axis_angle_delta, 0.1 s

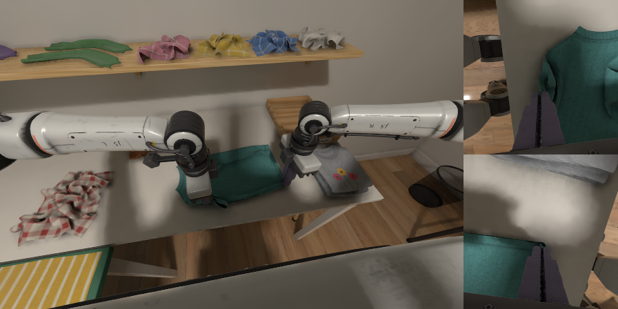R 381 -239 808, -6 -1 -100, -99 -8 6, 3. L 346 35 841, -3 0 -100, 100 8 -3, 3. Base. Head -9 51. Camera 145 -12 1284, 62 -10 -78, -15 -99 0

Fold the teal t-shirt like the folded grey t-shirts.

right position: 0.5 0.0 0.6; rotation: -0.17 0.99 0.00 1.6; gripper: 0.5
left position: 1.0 0.0 1.6; rotation: 0.15 0.99 0.00 0.5; gripper: 0.0
base: 0.0 0.0 0.0
